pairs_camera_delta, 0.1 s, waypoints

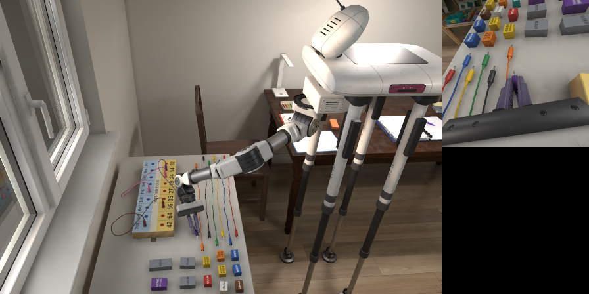R -108 357 1476, 26 93 -25, -94 19 -29, 10. Base. Camera 1907, 2 -83 -56

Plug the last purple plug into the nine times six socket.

position x=-22 y=-95 z=-31 rotation rx=+3.1 ry=-3.5 rz=-0.5 grip=-10 | base forward=+1 left=-1 turn_left=+0.0
